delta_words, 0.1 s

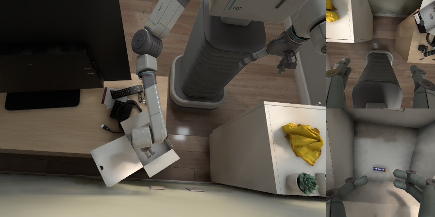R -17 902 113, 1 100 1, 64 0 -77, 50, tips 0 -34 132, 12 33 133, -12 34 133. L 408 523 354, 0 100 1, -100 0 5, 126, tips 0 75 145, 12 -74 147, -12 -74 147. Camera 967, 9 94 32, 100 -9 0

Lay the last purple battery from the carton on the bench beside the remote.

R left 1 down 36 away 1 tipaway 0t500500500i500500500m500500500 L up 1 away 2 tipaway 0
